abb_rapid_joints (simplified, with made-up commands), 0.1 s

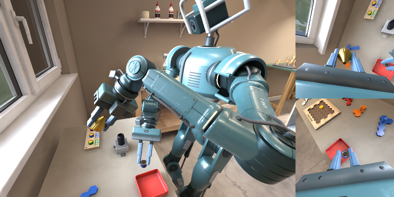R joints 36 -6 -60 95 -154 72 7, 405 207 95, 32 61 -73, 89 -46 0, 24. L joints 76 53 -60 113 -116 81 150, 540 205 284, 61 -17 -77, -79 -14 -60, 38. Torso joints 461. Base. Camera 501 592 526, -26 -88 -41, -96 29 -1
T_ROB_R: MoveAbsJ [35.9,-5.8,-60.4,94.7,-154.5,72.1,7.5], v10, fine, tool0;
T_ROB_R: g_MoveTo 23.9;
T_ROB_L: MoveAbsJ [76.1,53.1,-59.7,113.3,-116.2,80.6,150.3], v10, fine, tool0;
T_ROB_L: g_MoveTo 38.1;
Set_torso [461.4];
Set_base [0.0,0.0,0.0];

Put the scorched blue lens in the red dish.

T_ROB_R: MoveAbsJ [38.9,-7.9,-66.8,87.7,-151.9,64.8,8.7], v300, fine, tool0;
T_ROB_R: g_MoveTo 18.7;
T_ROB_L: MoveAbsJ [76.0,53.1,-59.7,113.3,-116.3,80.5,150.3], v10, fine, tool0;
T_ROB_L: g_MoveTo 0.0;
Set_torso [462.3];
